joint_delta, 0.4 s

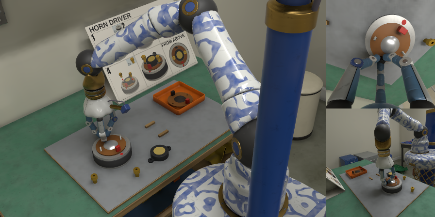R joints 25 54 54 93 -50 60 -44, 556 90 71, -1 -1 -100, 3 100 -1, 8, tips 0 -10 146, 12 7 146, -10 6 147. Torso joints 526. Base. Camera -289 537 834, 63 -51 -59, -66 -75 -5

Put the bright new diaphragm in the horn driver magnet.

R509484511503513512490510t500493499i506504499m494503499 B500500500
